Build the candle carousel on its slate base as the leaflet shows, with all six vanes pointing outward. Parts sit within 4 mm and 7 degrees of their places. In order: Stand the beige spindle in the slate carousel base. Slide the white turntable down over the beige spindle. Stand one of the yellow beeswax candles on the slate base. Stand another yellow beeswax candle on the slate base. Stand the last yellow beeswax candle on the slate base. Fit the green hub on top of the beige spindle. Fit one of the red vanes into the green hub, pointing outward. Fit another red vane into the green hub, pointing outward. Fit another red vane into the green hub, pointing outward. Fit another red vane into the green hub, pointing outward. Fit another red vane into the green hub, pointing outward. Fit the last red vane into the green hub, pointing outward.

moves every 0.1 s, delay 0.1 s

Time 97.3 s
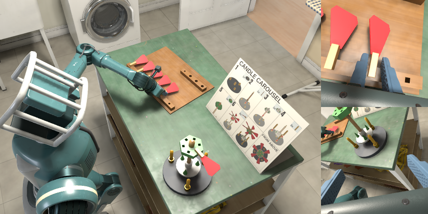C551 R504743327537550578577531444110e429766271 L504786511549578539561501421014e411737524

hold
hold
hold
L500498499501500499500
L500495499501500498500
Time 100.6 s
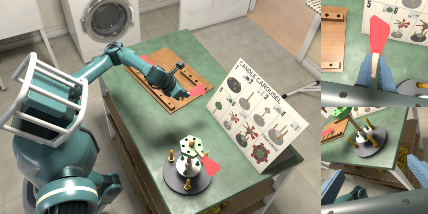C551 R504743328537550578577531444110e429766271 L529737462558577528543500410011e453718503

L522469442500508499500
L520470440500508499500
L518473439500508499500
L515476437500509499500
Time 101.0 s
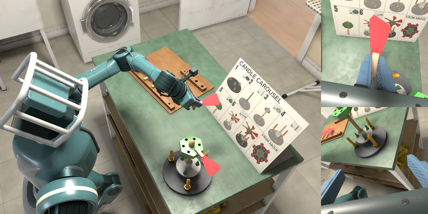C551 R504743328537550578577531444110e429766271 L539722435561576520531500405011e467707478

L509483433500510499500
L501492434500510499500
L489507442499510499500
L480518455499508499500
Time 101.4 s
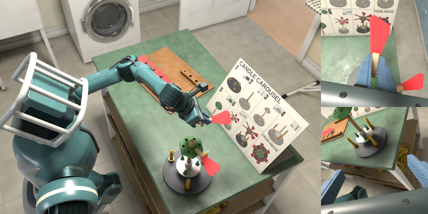C551 R504743327537550578577531444110e429766271 L542716411563576513519501402011e470703462

L478523472499505499500
L481520485500503500500
L489512495
L496505499
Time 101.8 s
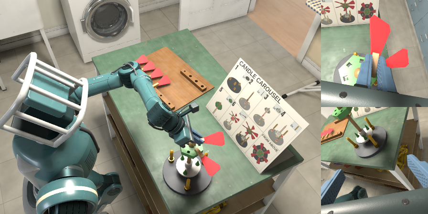C551 R504743327537550578577531444110e429766271 L534724397566575507511500401011e472706459

hold
hold
L508500506501500501500
L516501512502500502500
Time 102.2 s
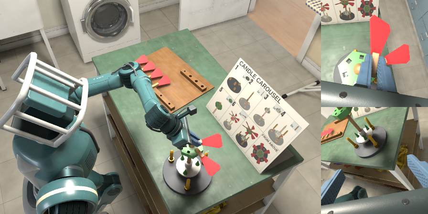C551 R504743327537550578577531444110e429766271 L533725397565576507511500401011e472707459

L519507515502500502500
L516513513502500501500
L511514509502500501500
L507510505
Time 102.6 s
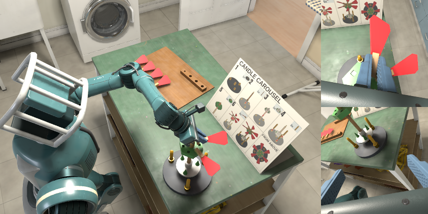C551 R504743328537550578577531444110e429766271 L540728402563577509511503401011e472708460

L503507502
L501506501
L500506501
L500507500
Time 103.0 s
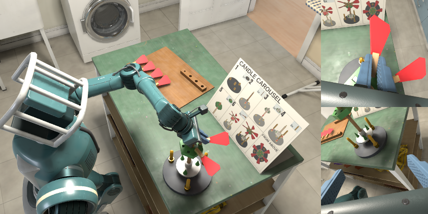C551 R504743327537550578577531444110e429766271 L542732403563577510511504401011e472710461

L499507500
L499507500
hold
hold
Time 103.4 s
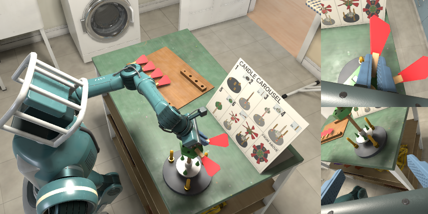C551 R504743327537550578577531444110e429766271 L542734403563577510511504401011e473711462

hold
L500504500
L500507501
L500507501
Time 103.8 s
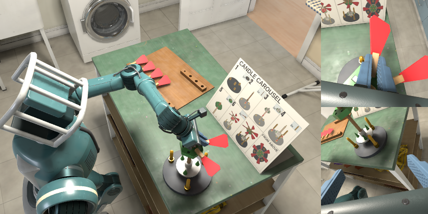C551 R504743327537550578577531444110e429766271 L541736403563577510511504401011e473712462

L500505500500501500500
L500503498500505500500
L500502496499511500500
L500502495498516500500
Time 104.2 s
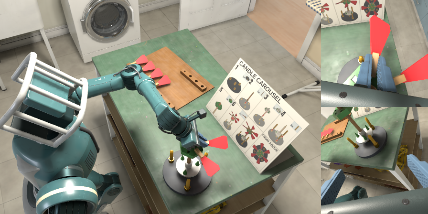C551 R504743327537550578577531444110e429766271 L541737403563577507506504400011e473713463

L499502493498520499500
L497502491498523499500
L497502490498526500500
L496502489499528501500
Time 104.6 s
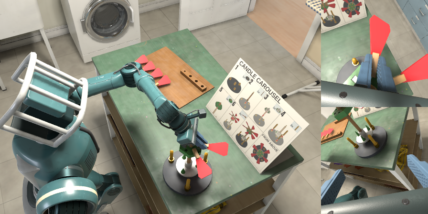C551 R504743327537550578577531444110e429766271 L541737400563576487478502403011e472716469

L495502488499529501500
L494502489500528500500
L493502490500527500500
L493502491500525500500
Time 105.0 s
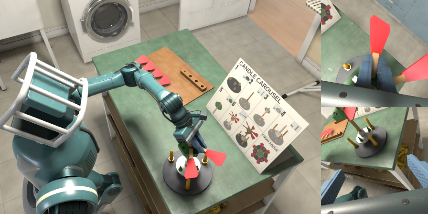C551 R504743327537550578577531444110e429766271 L539737396553577464442501419011e471720474

L493502492499523501500
L494502494499519501500
L495502496500515500500
L497502497500509500500
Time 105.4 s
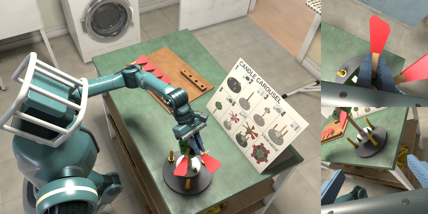C551 R504743327537550578577531444110e429766271 L536737393539577449421500439011e471723475

L499502499500503500513
hold
hold
hold
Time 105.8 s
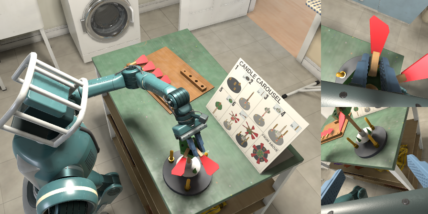C551 R504743328537550578577531444110e429766271 L535737393537577448418501443024e471724474

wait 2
L499496502
L496492505
L493486510
L491481514
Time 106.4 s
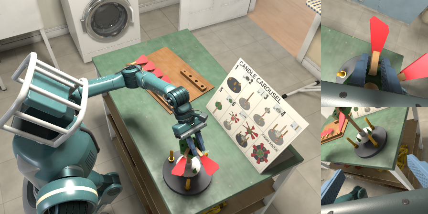C551 R504743327537550578577531444110e429766271 L535736394537577448418501443024e471724475

L488475521500499500500
L485472528500496500508
L484477538500491500500
L484487547500486501500
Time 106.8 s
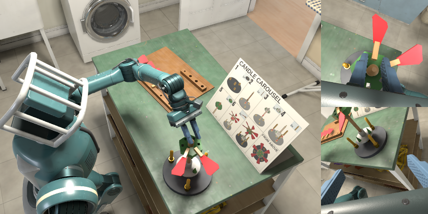C551 R504743327537550578577531444110e429766271 L530726402538577449419501441028e468719482

L485502556500481501500
L484514561500477501500
L483523565501475501500
L483525565501475501500
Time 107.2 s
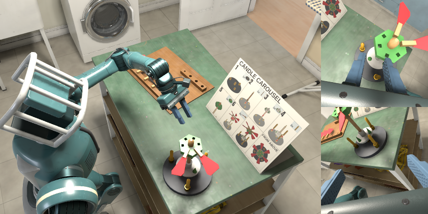C551 R504743327537550578577531444110e429766271 L523725424550577460437500422032e457720499

L483527565500475501500
L482528566500475501500
L482528565500475501500
L482528565501475501500
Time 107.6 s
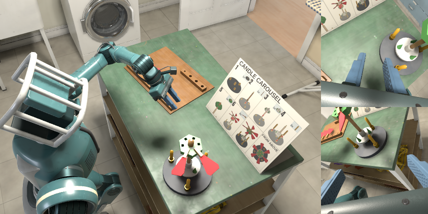C551 R504743327537550578577531444110e429766271 L515736451560577480469500405032e439726514

L482529565501475501500
L481529564500476501500
L481529565500475501500
L481528563501475501500
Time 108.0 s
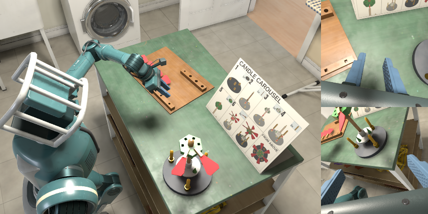C551 R504743327537550578577531444110e429766271 L507748478563578502504500400032e419730523

L481529563501476501500
L480530564500476501500
L481527559500477500500
L482524553501479500500
